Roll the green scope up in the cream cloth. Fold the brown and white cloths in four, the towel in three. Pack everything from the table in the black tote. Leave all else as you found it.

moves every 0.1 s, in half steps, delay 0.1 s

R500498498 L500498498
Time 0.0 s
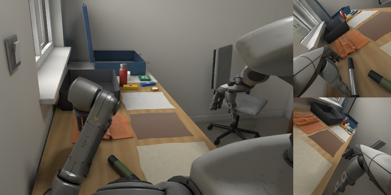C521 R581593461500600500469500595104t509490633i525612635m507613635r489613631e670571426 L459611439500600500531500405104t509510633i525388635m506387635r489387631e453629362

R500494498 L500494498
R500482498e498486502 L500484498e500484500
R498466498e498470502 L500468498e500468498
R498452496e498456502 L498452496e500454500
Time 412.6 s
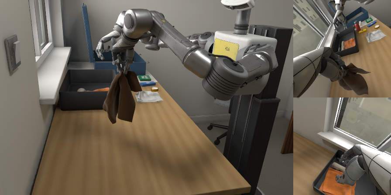C521 R454569575507597475404500472044t514521634i526581635m507581635r489543571e518558665 L484564489500600500561500421000t518454632i525438635m507441635r489454560e565548424

R506504460480504494500i500501500 L492498497500476502500t502478490
R508504463480504496500i500502500m500502500 L492498497500474502500t502478490
R508504463480504496500t500499500m500501500 L494496497500474500500t502478490
R510504463480506496500t500499500m500501500 L494496497500476500500t502478490
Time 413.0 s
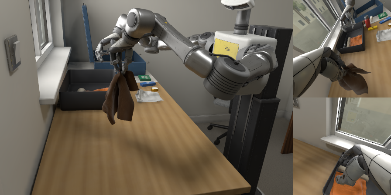C521 R455570567510592463403500475047t513519634i526583635m507583635r489543571e516563662 L482564488500600500575500433000t518454632i525438635m507441635r489454560e566547423

R512504463480506496500t500499500m500501500 L492496497500476502500t502478490
R514506463480504496500 L492496497500476502500t502478490
R516506463480504496500 L492496497500476500500t502478490
R516504463480504496500 L492496497500474500500t502478490
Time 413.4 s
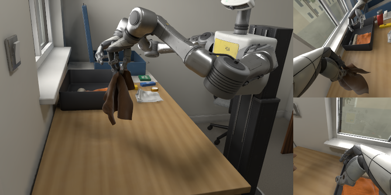C521 R457571558511586450402500478049t513518634i526583635m507584635r489543571e516569660 L480564488500600500585500447000t518454632i525438635m507441635r489454560e566546423

R516504463480506496500 L492496495500474502500t502478490
R518504464480506496500 L492496497500476502500t502478490
R518504464480506496500 L492498497500476500500t502478490
R518506464480504498500 L492498497500476500500t502478490
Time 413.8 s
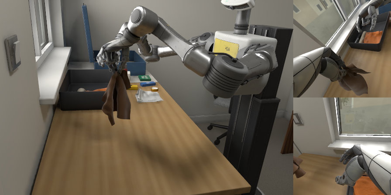C521 R461572550511578438402500482049t513518634i526583635m507584635r489543571e517576656 L478563487500600500593500463000t518454632i525438635m507441635r489454560e565546424

R518506464482504498500 L492498497500474500500t502478490
R520506464482506498500 L492496497500474500500t502478490
R520504464480506498500 L492496497500474500500t502478490
R520506464480506498500 L492496497498476502500t502478490
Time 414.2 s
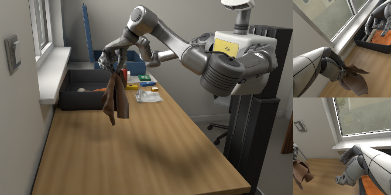C521 R464573542510569428401500486049t513518634i526583635m507584635r489543571e518584652 L476563486500600501598500481000t518454632i525438635m507441635r489454560e563545425

R522506464480506498500 L492496497498476502500t502478490
R524506464480506498500 L492496497500476500500t502478490e487488513
R524506464480504498500 L492496497500474500500t502478490e487488513
R523506466482504498500e515542471 L494496497500476500500t502478490e484494515
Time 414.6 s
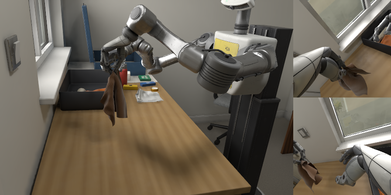C521 R468574535508558419400500490049t513518634i526583635m507584635r489543571e520594647 L474563485500600500600500499000t518454632i525438635m507441635r489454560e561544427

R521504472484504498500 L494498497500480500500t502478490
R518502478486504499500 L494496497500484500500t502478490
R516504483490504499500 L498500500498488500500t502478490
R509502489 L500498502498492500500t502478490
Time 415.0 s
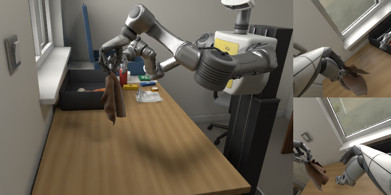C521 R471575529506549413400500493049t513518634i526583635m507584635r489543571e523602642 L472562485500600500599500513000t518454632i525438635m507441635r489454560e559543429

Lt502478490
R502498500498500500500 L502496500t502478490
Lt502478490
Lt502478490
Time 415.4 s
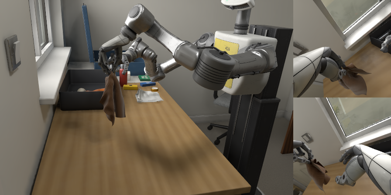C521 R472575528506547412400500494049t513518634i526583635m507584635r489543571e524605640 L472563485500600500599500515000t518454632i525438635m507441635r489454560e558542430

Lt502478490
Lt502478490
Lt502478490
Re496494504 Lt502478490
Re485468527 Lt502478490
Re477436550 Lt502478490
R502498500e472418558 Lt502478490
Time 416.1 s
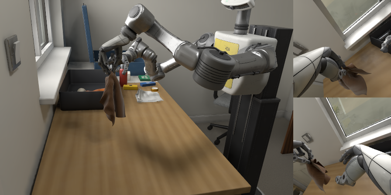C521 R472575528506547412400500494049t513518634i526583635m507584635r489543571e523602642 L472562485500600500599500515000t518454632i525438635m507441635r489454560e558543430

Re475414554 Lt502478490
Re477414546 Lt502478490
Re480414536 Lt502478490
Re488442523 Lt502478490
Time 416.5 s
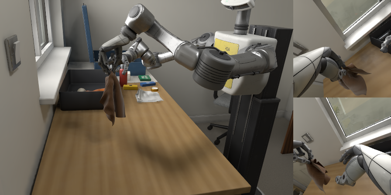C521 R472575527506547412400500494049t513518634i526583635m507584635r489543571e518585653 L472562485500600500599500515000t518454632i525438635m507441635r489454560e558543430

Lt502478490
Lt502478490
Lt502478490
Lt502478490
R504498498t500501500 Lt502478490
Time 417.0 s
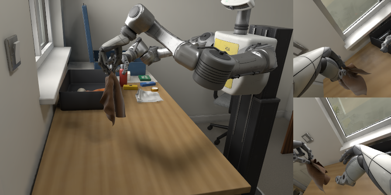C521 R472575528506547412400500494049t513518634i526583635m507584635r489543571e517578656 L472562485500600500599500515000t518454632i525438635m507441635r489454560e558543430

R507498491498504502500m500499500 Lt502478490
R512500481496510502500i500499500m500498500 Lt502478490
R515500471492514501500t500504500i500498500r500500499 Lt502478490
R516500463492516501500t501509499i499496500m500497499r500501497 Lt502478490
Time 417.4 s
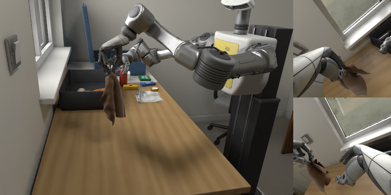C521 R473575525502545411400500498047t513519634i526583635m507582635r489543571e517581653 L472562485500600500599500515000t518454632i525438635m507441635r489454560e558543430

R518502460492516501500t500501500i500499500m500499500r500501500 Lt502478490
R520502460490514501500t500504500i500497500m500496500r500501500 Lt502478490
R518502460492514501500t499497500i500499500m500499500r500500502e500538442 Lt502478490
R516502459494512499500t500498500m500499500r500499501 Lt502478490
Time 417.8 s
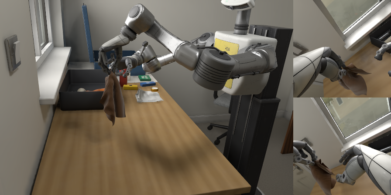C521 R476576517492539408400499509039t514524634i526579635m507579635r489544570e517592642 L472562485500600500599500515000t518454632i525438635m507441635r489454560e558542430

R512506457496510500500 Lt502478490
R508510457496508502500t500500501m500501500 Lt502478490
R500512460498506502500m500500501 Lt502478490
R496514463498504500500e498510460 Lt502478490
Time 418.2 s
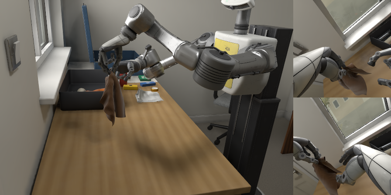C521 R477577508485537408401499516041t514522634i525579635m507580635r489543571e517598630 L472562485500600500599500515000t518454632i525438635m507441635r489454560e558542430

R493514469m500499500 Lt502478490
R493510473500502500500t500500499 Lt502478490
R494508481 Lt502478490
R497506488 Lt502478490
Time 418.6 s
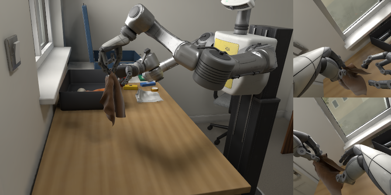C521 R475580501484536408402500517040t514523634i525579635m507579635r489543571e517600623 L472562485500600500599500515000t518454632i525438635m507441635r489454560e558543430

Lt502478490
R500500500 Lt502478490
Lt502478490
Lt502478490
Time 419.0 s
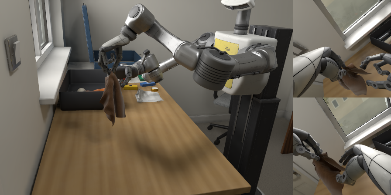C521 R475581500484536408402500517040t514523634i525579635m507579635r489543571e517600621 L472562485500600500599500515000t518454632i525438635m507441635r489454560e558542430

Rt500501500i500498500m500498500 Lt502478490
R502496500i500499500m500499500 Lt502478490
R502494500498502502500t500507499i500497499m500497499r500500499 Lt502478490
R502492500t500501500i500499500m500499500r500501500 Lt502478490
R500494500t500502500i500496500m500496500r500500501 Lt502478490
R500494498t500502501i500493501m500496501r500500501 Lt502478490
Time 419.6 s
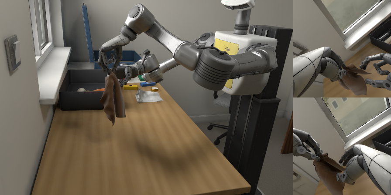C521 R475581500483536408402499518034t515526633i525576635m507576635r489543571e517601620 L472562484500600500599500515000t518454632i525438635m507441635r489454560e558543430

R502494498i500496500m500496500 Lt502478490
Rt500503500i500496500m500495500 Lt502478490
Rt501504500i500497500 Lt502478490
Rt500505499m500498499r500500499 Lt502478490
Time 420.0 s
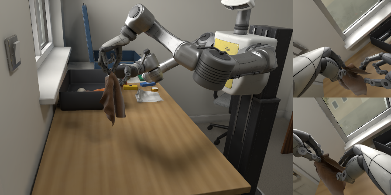C521 R475580499483536408402499518027t515528634i525571635m507571635r489543572e517600620 L472562484500600500599500515000t518454632i525438635m507441635r489454560e558543430

Rt501514497i499493498m500495498r500500497 Lt502478490
Rt500501500i500498500m500498500r500500499 Lt502478490
Rt500500501i500497500m500497501r500500501 Lt502478490
Rt500499502i501498501m500498501 Lt502478490
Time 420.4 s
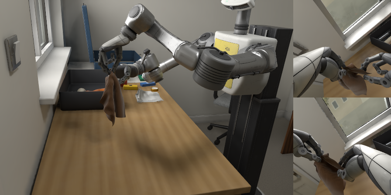C521 R475580499483535408402499518012t517538633i525565635m507566634r489543570e517600620 L472562485500600500599500515000t518454632i525438635m507441635r489454560e558543430

Ri500496501m500496501 Lt502478490
Rt501504500i500495500m500495500 Lt502478490
Rt501505500i500494500m500495500 Lt502478490
Rt501505500i500494500m500494500 Lt502478490
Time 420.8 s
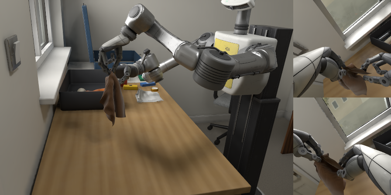C521 R475580499483535408402499518009t516537634i525562636m507562636r489543571e517600620 L472562485500600500599500515000t518454632i525438635m507441635r489454560e558543430

Rt501505500i500495500m500495500 Lt502478490
Rt501505500i500496499m500495500 Lt502478490
Rt501505500i500494499m500494500 Lt502478490
Rm500493499 Lt502478490
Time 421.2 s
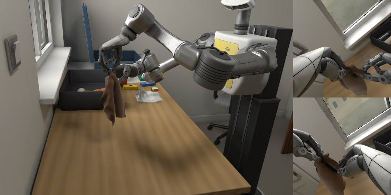C521 R475580499483535408402499518000t517541635i526556636m507557636r489543571e517600620 L472562485500600500599500515000t518454632i525438635m507441635r489454560e558543430

Rt502515495i498492497m499492495r500500499 Lt502478490
Rt503527489i495487495m498487492r500500497 Lt502478490
Rt504534484i494484493m498483489 Lt502478490
Rt504532485r500500497 Lt502478490
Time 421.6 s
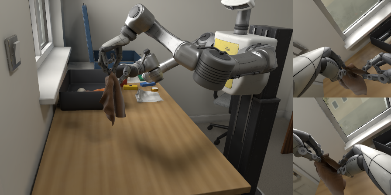C521 R475580499483535408402499518000t517542635i526554636m507556637r489544570e517600620 L472562485500600500599500515000t518454632i525438635m507441635r489454560e558543430

Rt504530486m499489493r500500497 Lt502478490
Rt503529487r500500497 Lt502478490
Rt503529487m499489494r500500497 Lt502478490
Rt504530486r500501497 Lt502478490
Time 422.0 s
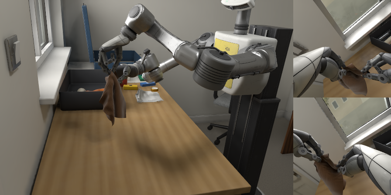C521 R475580499483535408402499518000t518545634i527554636m508551634r489544566e517600620 L472562485500600500599500515000t518454632i525438635m507441635r489454560e558543430

Rt504530486r500501497 Lt502478490
Rt503529486r500501497 Lt502478490
Rt503529486 Lt502478490
Rt503529486r500501498 Lt502478490
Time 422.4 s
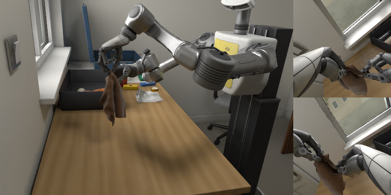C521 R475580499483535408402499518000t518545634i527554636m507551634r489545562e517600620 L472562485500600500599500515000t518454632i525438635m507441635r489454560e558543430

Rt503529486r500502499 Lt502478490
Rt503529486 Lt502478490
Rt503529486 Lt502478490
Rt503529486 Lt502478490
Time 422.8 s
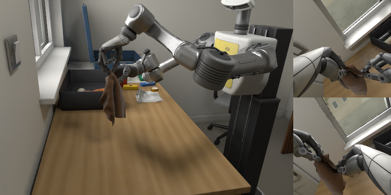C521 R475580499483535408402499518000t518545634i527554636m507551634r489547560e517600620 L472562485500600500599500515000t518454632i525438635m507441635r489454560e558543430

Rt503529486 Lt502478490
Rt503529486 Lt502478490
Rt503529486 Lt502478490
Rt503529486 Lt502478490
Rt503529486 Lt502478490
R500496502t503529486 Lt502478490
R500490504502498498500t503529486 Lt502478490
R499484508504496498500t503529486 Lt502478490
R497476510506496499500t503529486 Lt502478490
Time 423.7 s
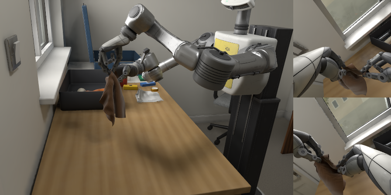C521 R474579500484536408402500517000t518545634i527554636m507551634r489547560e516599620 L472562484500600500599500515000t518454632i525438635m507441635r489454560e558543430

R495472512506496499500t503529486e481464512 Lt502478490
R495470512506496499500t503529486e480460514 Lt502478490
R495470512508494499500t503529486 Lt502478490
R495470514508494499500t503529486 Lt502478490
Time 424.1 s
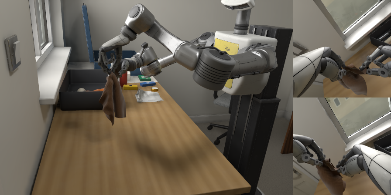C521 R473574502487540410401500515000t518545634i527554636m507551634r489547560e513593622 L472562485500600500599500515000t518454632i525438635m507441635r489454560e558542430

R497472512508494499500t503529486 Lt502478490
R497476510506496499500t503529486 Lt502478490
R499478508506496499500t503529486 Lt502478490
R499482508t503529486 Lt502478490
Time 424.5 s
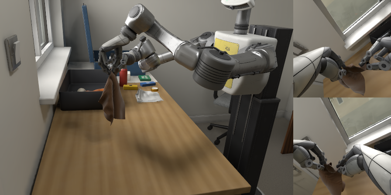C521 R472569504491545411401501511000t518545634i527554636m507551634r489547560e510586625 L472562485500600500599500515000t518454632i525438635m507441635r489454560e558542430

R499486506502498500500t503529486 Lt502478490
Rt503529486 Lt502478490
Rt503529486 Lt502478490
Rt503529486 Lt502478490
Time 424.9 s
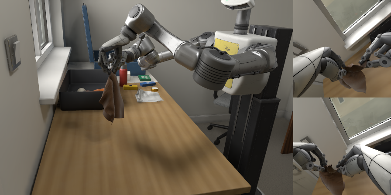C521 R472567504492547412400500510000t518545634i527554636m507551634r489547560e509583626 L472562485500600500599500515000t518454632i525438635m507441635r489454560e558542430

Rt503529486 Lt502478490
Rt503529486 Lt502478490
Rt503529486 Lt502478490
Rt503529486 Lt502478490
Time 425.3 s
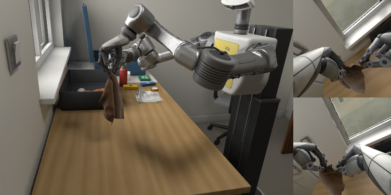C521 R472567504492547412400500510000t518545634i527554636m507551634r489547560e509583626 L472562485500600500599500515000t518454632i525438635m507441635r489454560e558542430

Rt503529486 Lt502478490
Rt503529486 Lt502478490
Rt503529486 Lt502478490
Rt503529486 Lt502478490
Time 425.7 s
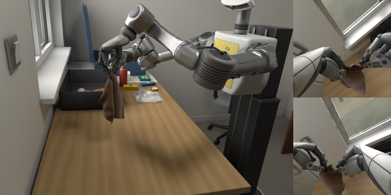C521 R472567504492547412400501510000t518545634i527554636m507551634r489547560e509583626 L472562485500600500599500515000t518454632i525438635m507441635r489454560e558542430

Rt503529486 Lt502478490
Rt503529486 Lt502478490
Rt503529486 Lt502478490
Rt503529486 Lt502478490
Rt503529486 Lt501484493i498511496m499509495r500500502
Rt503529486 L502496500t500495498i500505498m499503498r500501506
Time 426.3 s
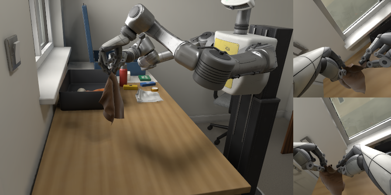C521 R472567504492547412400501510000t518545634i527554636m507551634r489547560e509583626 L472562485500600500599500515000t518454632i525438635m507441635r489454560e558542430

Rt503529486 L502494498502500500500t498508502i501497500m500494500r500504508
Rt503529486 Lt499507502i500499500m500497500r500503507
Rt503529486 L504496500t498511502i500495501m500494501r500501505
Rt503529486 L504496500t499504501i500499501m500498501r500499503
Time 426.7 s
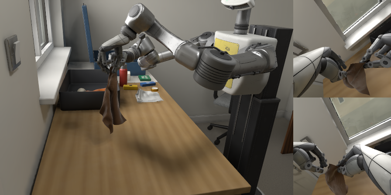C521 R472567504492547412400500510000t518545634i527554636m507551634r489547560e509583626 L472562484500600501599500515007t517461634i525437635m507437635r489457569e558542430

Rt503529487 L504494500t499505500i500496500m500496500
Rt503529487 L502494500t499506500i500494500m500494500
Rt503529486 L502496500t499507500i500492500m500492500
Rt503529486 Li500494500
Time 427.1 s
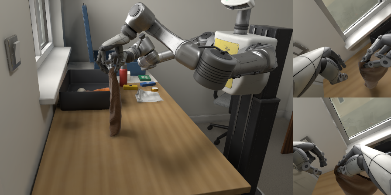C521 R472567504492547412400500510000t518546634i527554636m507551634r489547560e509583626 L472561484500600501599500515021t515469635i526431636m507431635r489456571e558542430

Rt503529486
Rt503529486
Rt503529486
Rt503529486
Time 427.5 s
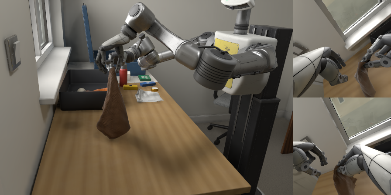C521 R472567504492547412400500510000t518546634i527554636m507551634r489547560e509583626 L472561484500600501599500515029t515472635i525426636m507427636r489456571e558542429

Rt503529486
R502494504502498500500t503529486 L504494498502500502500i500501500m500501500
R499488506506496501500t503529486 L507486491504500502500
R499480510510494501500t503529486 L510480483508498503500t500502500i500498500m500498500
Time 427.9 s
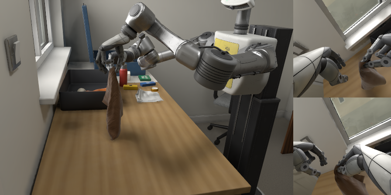C521 R472567505492547412400500509000t518546634i527554636m507551634r489547560e509582626 L472561483499600501599500515029t515472635i525427636m507427636r489456571e559542429

R497474514512494499500t503529486 L511474475512496501500
R496470516514494499500t503529487e484442517 L511474469514496501500
R496470516516492500500t503529487 L513478467516496504500t499504500i500496500m500496500
R496470516518492500500t503529486 L516486465518496504500t500502500i500498500m500498500
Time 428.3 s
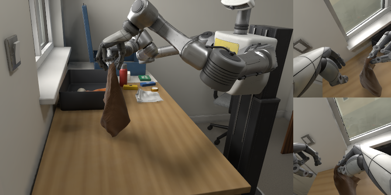C521 R471562507496555417400500504000t518546634i528554636m507551634r489547560e506574629 L474556478498600510599500517033t515474635i526425636m507425636r489456571e563542426

R495470514516492500500t503529486 L518494466520496504500t500503500i500497500m500497500
R497470514516494500500t503529487 L518502466520494504500i500499500m500499500
R497472514516494502500t503528487 L520508466520494504500t500502500i500498500m500498500
R497472512518494502500t503528487 L520510466520496504500
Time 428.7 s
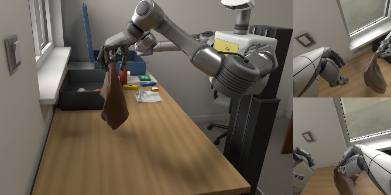C521 R470557510500564423400500499000t518546634i528555636m507551634r489547560e504562631 L477556472494597523598501521039t514477635i526421636m507422636r489456571e571545419

R497474512518494500500t503528487 L522512466520496504500t500501500
R499474512518494500500t503528487 L521514468520496506500t500501500m500499500
R499476512516494500500t503528487 L523516472520496506500
R497474512516494502500t503528487 L521518474518496504500t500501500i500499500
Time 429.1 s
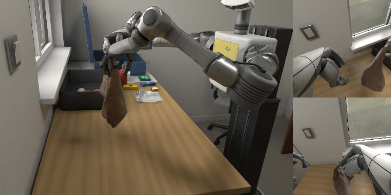C521 R469553513503573432400500495000t518546634i528555636m507551634r489547560e503552631 L481559465490593536597501524041t514478635i526420636m507420636r489456571e581550413

R497474512518494502500t503528487 L521520476518496504500
R497476510518494502500t503528487 L518520482520496504500t500501500m500499500
R499478508516494502500t503528487 L515520487520496504500e540522486
R499478506516494502500t503528487 L513520491520496504500
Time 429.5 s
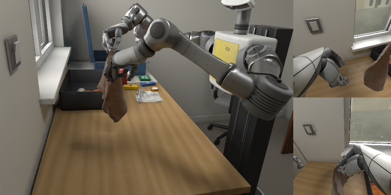C521 R468548515505581442400500490000t518547634i528555636m507551634r489547560e502544629 L484563461486586548596501527043t514479635i526419636m507419636r489456571e590555409

R499478506518494502500t503528487 L510520497520496506500
R499478506518496502500t503528487 L510522501520496506500
R501480506518496502500t503528487e502460484 L508522503518496506500
R499480506518494502500t503528487 L508526503518496506500
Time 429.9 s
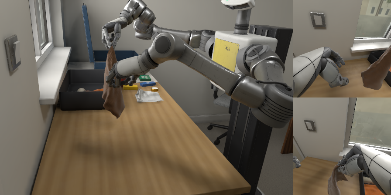C521 R468545516506588452401500487000t518547634i528555636m507551634r489547560e502536627 L486567460481578559596501530044t514479635i526419636m507419636r489456571e598559407

R499480506518494504500t503527487 L506526503520496506500
R502482504516496504500t503527487 L506530503520498506500
R502482504516496504500t503527487 L506532505520498506500
R500482504518494504500t503527487 L505534507520496506500
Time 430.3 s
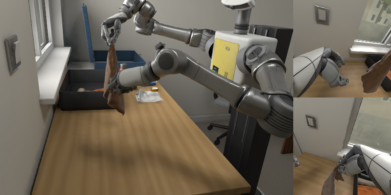C521 R468542517506593463401500483000t518547634i528555636m507551634r489547560e503529623 L487573460477569569595500532044t514479635i526419636m507419636r489456571e603566407

R500482504518494504500t503527487 L505534509520496506500
R502484502516496504500t503527487 L505532509517496508500
R504486502514496503500t503527487 L503530508516498506500
R502488502512496503500t503527487 L501524508512498505500
